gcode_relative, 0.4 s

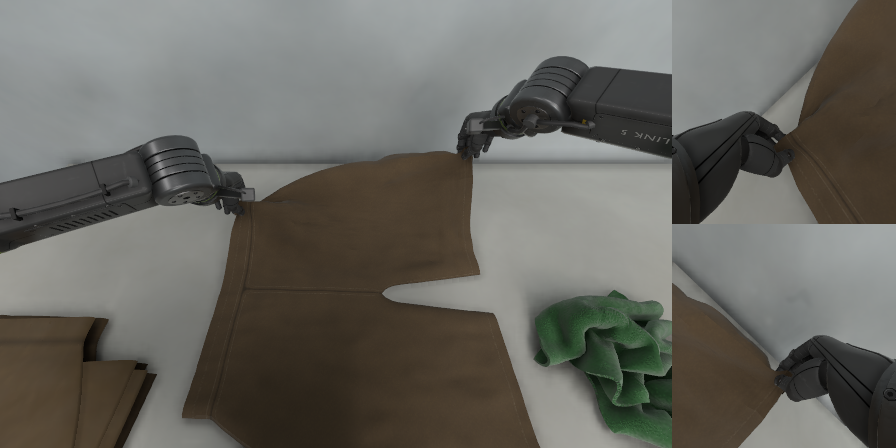R 614 -250 946, 6 0 -100, 100 7 6, 0, tips 15 41 101, 18 51 105, 4 48 105, -10 43 102, -23 45 92. L 525 183 884, 0 0 -100, -100 0 0, 0, tips 17 -42 101, 20 -55 106, 3 -46 104, -10 -44 103, -23 -45 92. Base. Head 0 49. Camera 132 0 1300, 66 0 -75, 0 -100 0

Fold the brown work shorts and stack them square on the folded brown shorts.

T1 G91 G1 X-42.9 Y0.7 Z41.0 A0.3 B-3.0 C-1.0 S0.0
T2 G91 G1 X-22.2 Y0.7 Z22.7
T2 M100 (index) -0.1 1.8 -0.9
T2 M100 (ring) 0.0 0.9 0.0
